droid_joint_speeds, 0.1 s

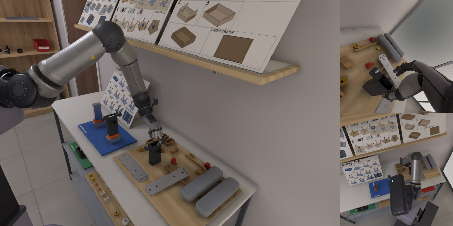R joints 155 46 -31 110 98 57 -30, 270 -500 146, 0 0 -100, -67 -74 0, 51, tips 13 7 105, 20 71 106, 6 72 106, -8 34 55. Torso joints 819. Base. Camera -422 -632 655, 88 9 -47, 14 -99 5

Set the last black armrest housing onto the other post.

[-0.11, 0.06, 0.06, -0.04, -0.05, -0.02, 0.06, 0.38, 0.000, 0.020, 0.000, 0.000, -0.021, 0.000, 0.000, -0.025, 0.000, 0.000, 0.000, 0.000, 0.000, 0.000, 0.000, 0.00]
